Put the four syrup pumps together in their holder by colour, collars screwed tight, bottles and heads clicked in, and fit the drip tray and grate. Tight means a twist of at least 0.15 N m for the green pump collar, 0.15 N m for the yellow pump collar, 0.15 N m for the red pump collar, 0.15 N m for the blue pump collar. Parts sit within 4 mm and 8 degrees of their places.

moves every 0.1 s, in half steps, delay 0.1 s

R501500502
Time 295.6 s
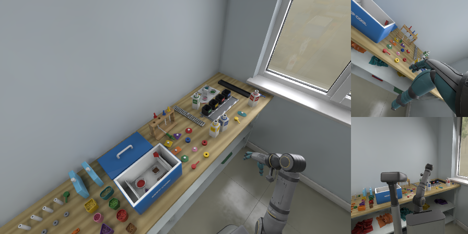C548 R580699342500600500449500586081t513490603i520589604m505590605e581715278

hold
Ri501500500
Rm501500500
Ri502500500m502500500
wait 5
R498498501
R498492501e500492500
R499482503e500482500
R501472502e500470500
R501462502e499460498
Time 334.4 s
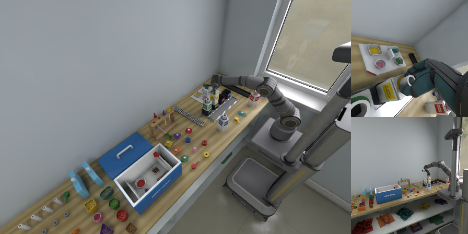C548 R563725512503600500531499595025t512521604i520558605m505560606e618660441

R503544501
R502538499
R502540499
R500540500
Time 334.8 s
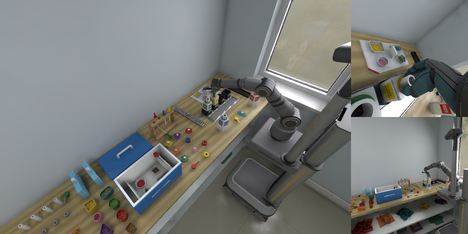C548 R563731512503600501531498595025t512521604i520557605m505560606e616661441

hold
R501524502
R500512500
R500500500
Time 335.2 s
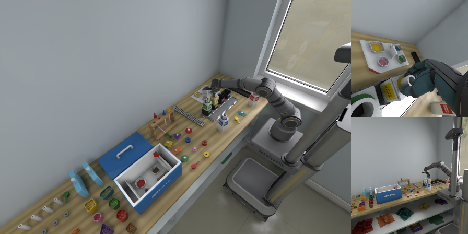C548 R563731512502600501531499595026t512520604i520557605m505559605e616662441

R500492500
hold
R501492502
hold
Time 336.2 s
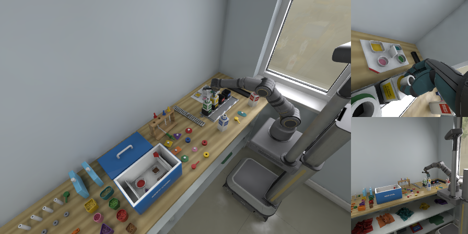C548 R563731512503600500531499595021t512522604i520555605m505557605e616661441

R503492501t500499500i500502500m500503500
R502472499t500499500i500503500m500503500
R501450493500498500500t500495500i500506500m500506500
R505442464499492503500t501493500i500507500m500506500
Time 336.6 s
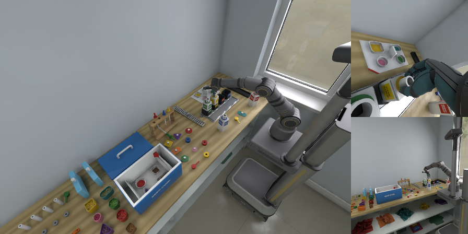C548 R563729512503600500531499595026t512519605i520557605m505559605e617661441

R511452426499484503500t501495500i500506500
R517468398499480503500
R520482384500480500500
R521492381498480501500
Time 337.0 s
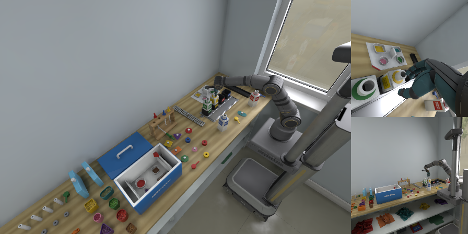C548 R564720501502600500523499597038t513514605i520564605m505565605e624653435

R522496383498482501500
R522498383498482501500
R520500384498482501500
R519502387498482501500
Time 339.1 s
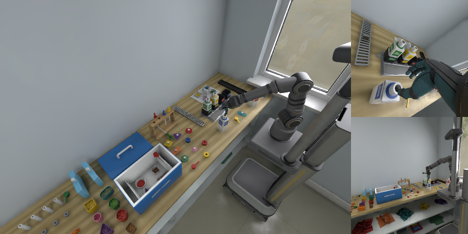C548 R572722455500600500498500600039t513514605i520564605m505565605e646642422

R501560493
R502538499
R501518502
hold
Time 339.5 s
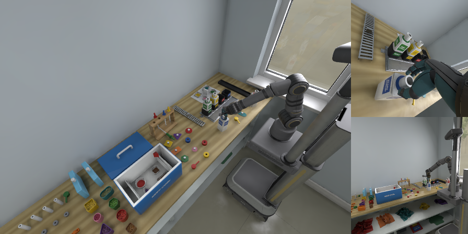C548 R572732453500600500498500600039t513514605i520564605m505565605e641643422

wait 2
Rt500506500i500496500m500495500
hold
Rt500506500i500496500m500495500
Rt500505500i500496500m500495500
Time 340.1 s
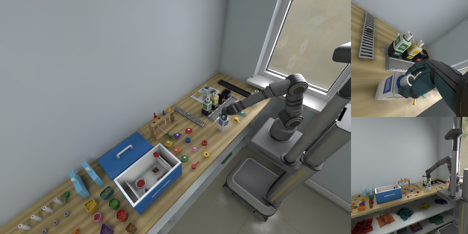C548 R572733453500600500498500600032t513517605i520562605m505562605e641643422

Rt500505500i500496501m501500500
Rt500500499
Ri500495500
Rt500499500i500493500
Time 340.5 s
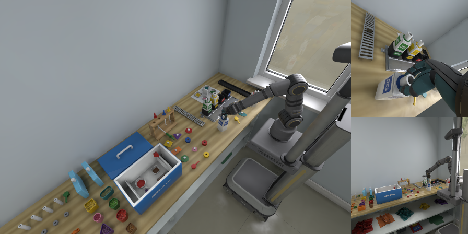C548 R572733453500600500498500600027t513520605i520558606m506561606e641643422

Ri500493499
Rt500503500i499498499m499498499
Rt501511497i499497498m499495498
Rt501518496i499494498m499492498
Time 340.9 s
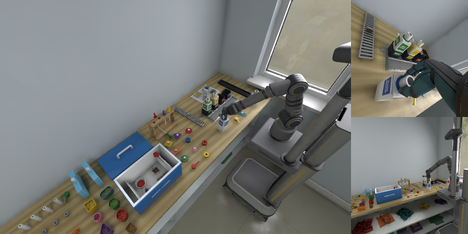C548 R572733453500600500498500600027t513518605i521554606m506561605e641643422

R501484504t502517496i499492498m500493498
R501456504t501514496i498490497
R504432522499496498500
R515422552499492498500
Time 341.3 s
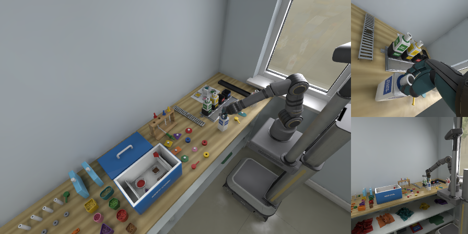C548 R572730453500600500498500600022t513522604i521557606m505557604e642643422

R522432586500492500500t501514496
R528448607500490500500
R530466617500490500500
R532478623502490499500
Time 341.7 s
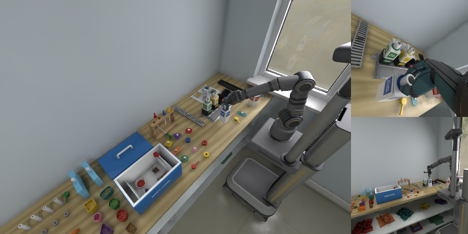C548 R575718465500600500494500600022t513522604i520557606m505556604e650641424

R533486625502492499500
R533490625502492499500
R533494625500492500500
R533494625500492500500
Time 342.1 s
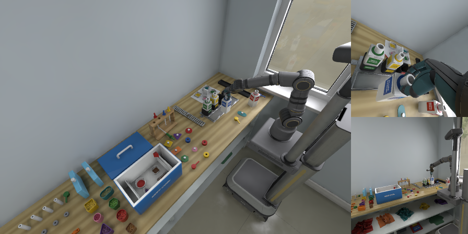C548 R581715487501600500488500599022t513522604i520557606m505556604e651641426

R533494625502492499500
R531494625502492499500
R533494625502492499500
R533496625500492500500
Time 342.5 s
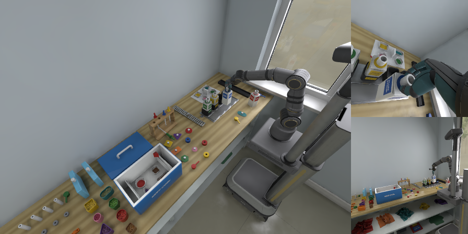C548 R586714508502600500483500599022t513522604i520557606m505556604e646642431

R532496623503492501500
R531496621503492501500
R529498611502492499500
R524500592500492500500
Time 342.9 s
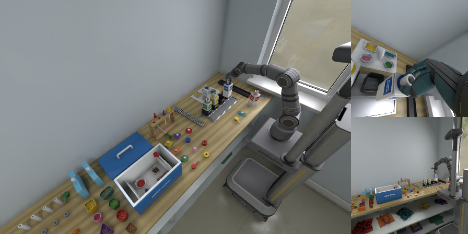C548 R592714530502600501479500598022t513522604i520557606m505556604e640646440

R517502564
hold
R504500511
hold
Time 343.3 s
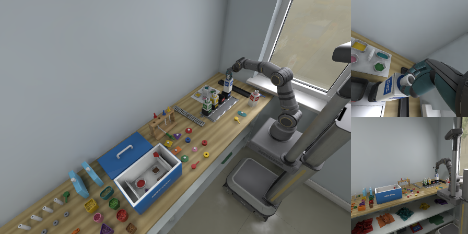C548 R596714543502600500475500597022t513522604i520557606m505556604e638651449

hold
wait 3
R499498498
hold
hold
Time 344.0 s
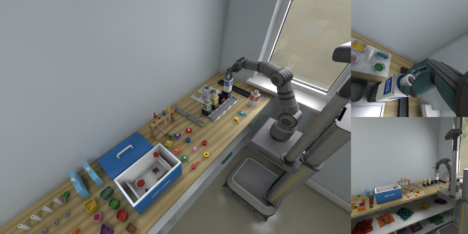C548 R596714543501600501475500597022t513522604i520557606m505556604e638651449

hold
R501500502502504506500
R503502501502508510500
R503502501
R501504502500504504500
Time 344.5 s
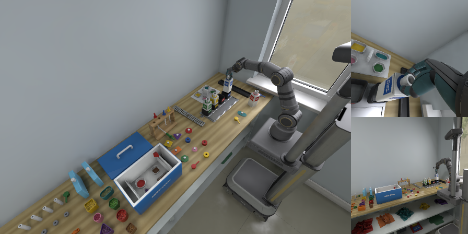C548 R596714543499600502477498597022t513522604i520557606m505556604e638650449

R501508502
R500512500
R500514500
R500516500
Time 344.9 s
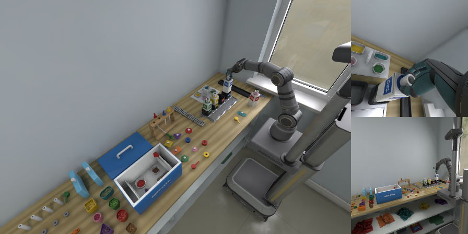C548 R596715543497600502479498598022t513522604i520557606m505556604e638650449

R500520500
R500524500
R500534500
R501544502
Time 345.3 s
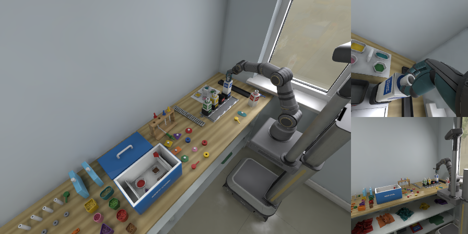C548 R596719543497600502479498598022t513522604i520557606m505556604e638651449

R501554502
R500556500
R500552500
R500544500
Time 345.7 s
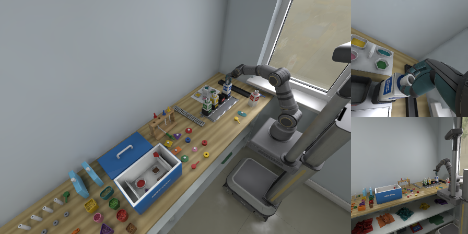C548 R596728543497600502479498598022t513522604i520557606m505556604e636653451

R500538500
R502542499
R501542502
R501540502
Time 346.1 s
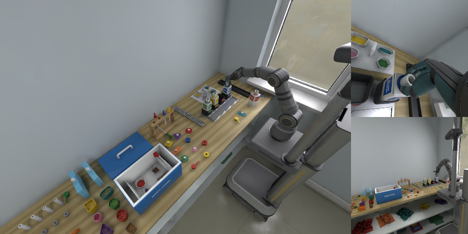C548 R596731543496600503479496598023t513521604i520557606m505556604e635654452

R501528502
R501514502
R501504502
R501494502
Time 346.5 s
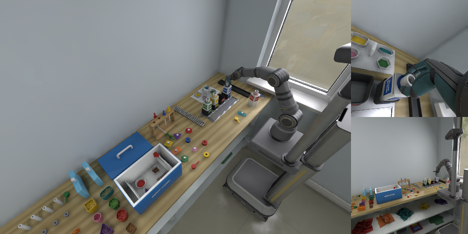C548 R596731543496600502479497598023t513521604i520556605m505556604e635654452

hold
R500494500
hold
hold
R501496502
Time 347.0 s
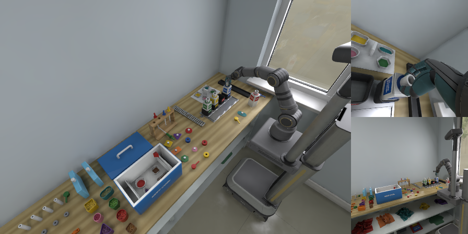C548 R596731543497600501479498598022t513521604i520556606m505556604e635653452

Rt501509498i499494498m500499500
Rt501500500i500502500m500505501
R503490501t500493501i500508500m500509502
R504468499501500502500t500492500i500510500m500509501
R511446496499502503500t500492500
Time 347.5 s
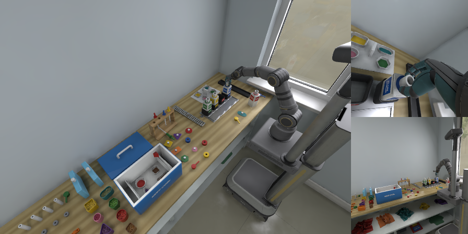C548 R596730543497600502479498598031t513518605i520560605m505562605e635653452

R542442481497502508500t500497500i500503500m500502500
R579454466495504515500
R607472455494506517500
R616484451494506517500
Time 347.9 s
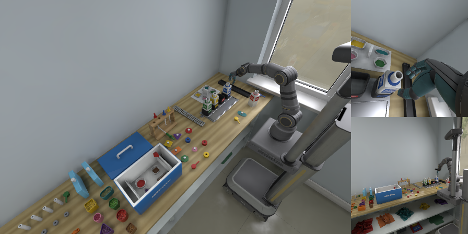C548 R604721539491600500481498598040t513513605i520565605m505565605e642648447

R615492449494506517500
R617496449494506517500
R617498449494504517500
R618500450496504517500
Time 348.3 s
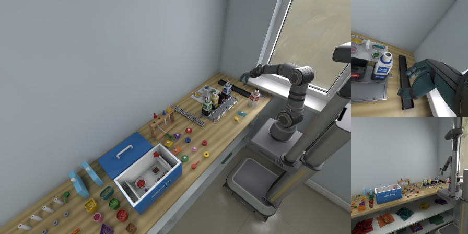C548 R625719530480598498485499599040t513513605i520565605m505565605e655642437

R614502452496504517500
R611504453496504517500
R593506458497504514500
R571508467497502510500
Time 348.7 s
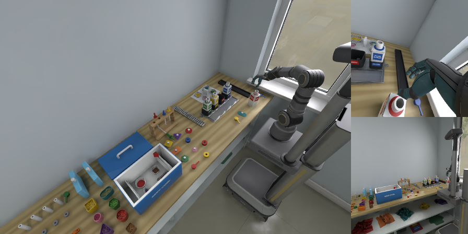C548 R644720521469595497488499599039t513513605i520565605m505565605e661640428

R542506481498502505500
R519504493
R504502500498500501500
hold
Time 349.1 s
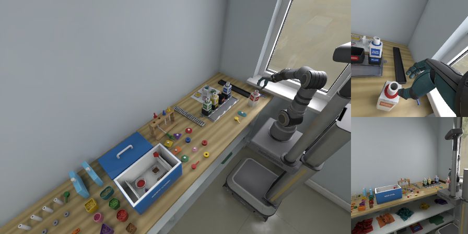C548 R652721517466594496489500599039t513513605i520565605m505565605e663640425

hold
R491518493
R483534485
R478544483
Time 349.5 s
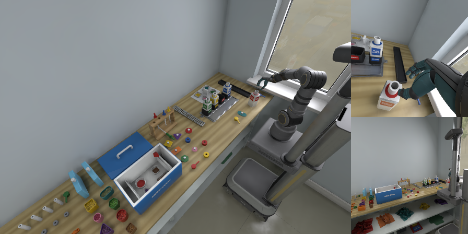C548 R651722517466594496488500599039t513513605i520565605m505565605e663640426

R480542489
R483540494
R486534497
R491524499
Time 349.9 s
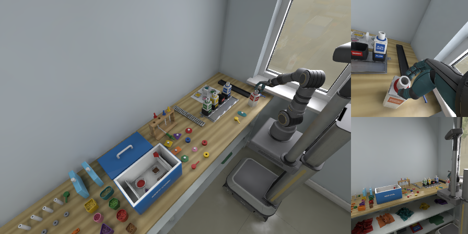C548 R648730515466594496489500599039t513513605i520565605m505565605e662640428

hold
hold
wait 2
Rt500506500i500495500m500495500
hold
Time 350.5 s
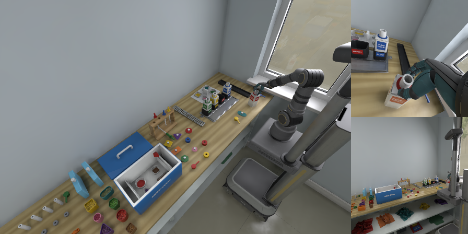C548 R647732514466594496488500599039t513513605i520565605m505565605e662641429

Rt500506500i500495500m500495500
Rt500505500i500495500m500495500
Rt500504500i500495500m500495500
Rt500504500i500495500m500497500
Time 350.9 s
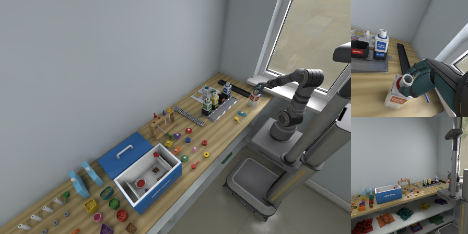C548 R647732514466594496489500599027t513520605i520559605m505559605e662641429

Rt500499500i500494500m500500499
Ri500494500
Rt500506499i500498499m500497499
Rt501513497i499497499m500494499
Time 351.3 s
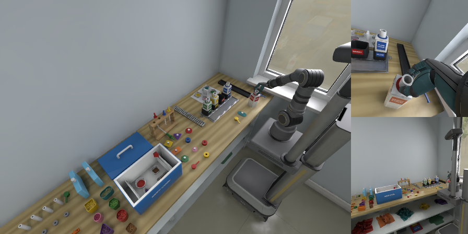C548 R647732514466594496489500599025t513519605i520554606m505558605e662641429

hold
Rt501509498m500497499
R496486501t501509498i499495498m500497499
R494460502499498498500t501510498i499494498m500496499
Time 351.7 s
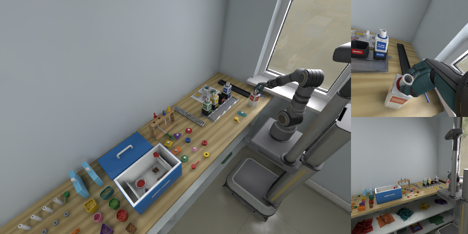C548 R647732514466594496489500599021t513522604i520556606m505556605e662641429

R471440503499494498500t501511497i499493498m500495498
R436438502501488497500t501512497
R404448502502482499500t501513496m500494498
R385458503502480499500t501515496i499492498
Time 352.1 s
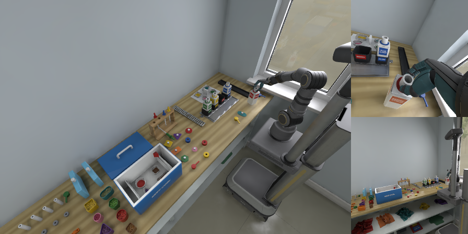C548 R642724514467594495485500599021t513522604i520555605m505556605e663640425

R379468503500480500500t501516495i499491497
R377472504500482500500m500493497
R375476505500482500500
R376478509500480500500t502515496
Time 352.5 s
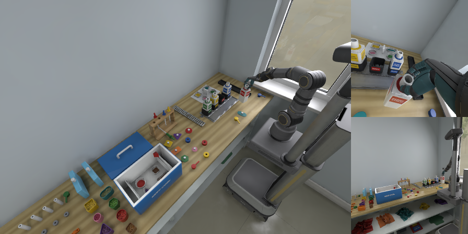C548 R622717515469595491474500596020t513523604i520555605m505556605e661640425

R377480515502480499500
R378480523502480499500
R380482533502482499500
R386486544500482500500
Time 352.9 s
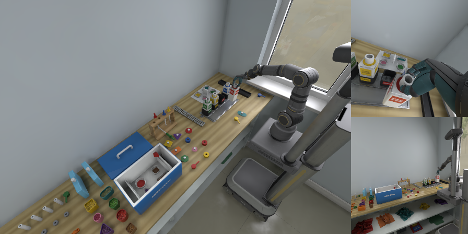C548 R600714517471595488462500593020t513522604i520555605m506555604e656641433

R403494550502484499500
R429502548502488499500
R455506538503492501500
R478504522501496502500
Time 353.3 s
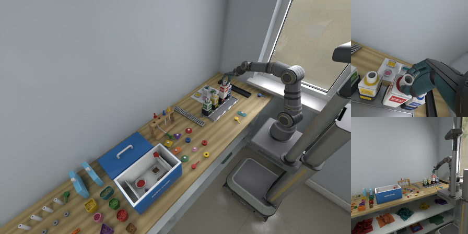C548 R582712525473595486453500588020t513522604i520555605m506555604e648646445

hold
hold
hold
hold
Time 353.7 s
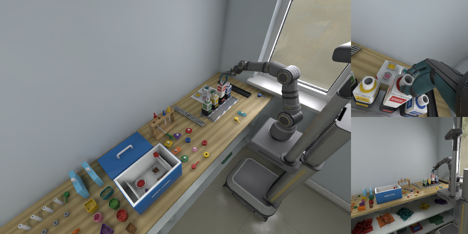C548 R579713528473595485451500587020t513522604i520555605m506555604e646648448

hold
R503500501501502497500
hold
R503506501501502497500
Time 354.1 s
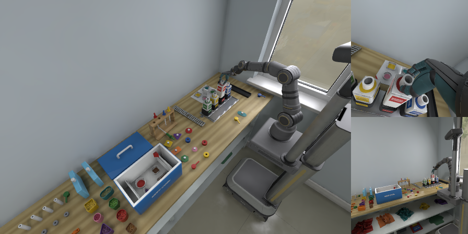C548 R580713528473595486452500588020t513522604i520555605m506555604e646648448

R503512501499502498500
R501516502
R500518500
R500520500
